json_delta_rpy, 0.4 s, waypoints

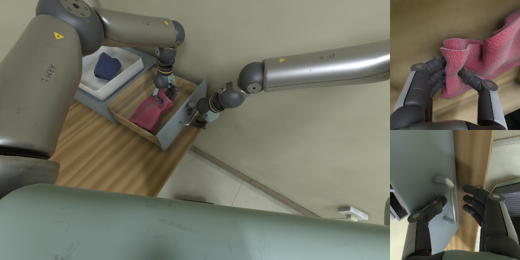R 506 53 69, 23 50 -83, -35 -76 -55, 32, tips 0 -25 145, 23 24 146, 0 24 147, -23 23 147. L 615 215 37, -16 18 -97, -65 72 24, 10, tips 0 12 142, 23 -12 144, 0 -15 145, -23 -12 144. Base. Camera 124 7 585, 52 6 -85, 11 -99 0

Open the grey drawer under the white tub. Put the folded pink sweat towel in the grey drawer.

{"right": {"position": {"x": 0.2, "y": 0.5, "z": -0.2}, "rotation": {"roll": -0.1, "pitch": 0.0, "yaw": 0.0}, "grip": 0.27, "thumb": {"thumb_x": 0.0, "thumb_y": -1.6, "thumb_z": 0.5}, "index": {"index_x": 0.0, "index_y": 0.1, "index_z": -0.1}, "middle": {"middle_x": 0.0, "middle_y": 0.5, "middle_z": 0.0}, "ring": {"ring_x": 0.0, "ring_y": -0.5, "ring_z": -0.3}}, "left": {"position": {"x": -3.0, "y": 3.6, "z": -0.7}, "rotation": {"roll": 1.7, "pitch": 2.1, "yaw": -0.3}, "grip": 0.00, "thumb": {"thumb_x": 0.0, "thumb_y": -22.0, "thumb_z": -10.4}, "index": {"index_x": 0.0, "index_y": 11.8, "index_z": -4.2}, "middle": {"middle_x": 0.0, "middle_y": 15.0, "middle_z": -5.1}, "ring": {"ring_x": 0.0, "ring_y": 12.2, "ring_z": -4.2}}, "base": {"forward": 0.1, "left": -0.1, "turn_left": 0.0}}
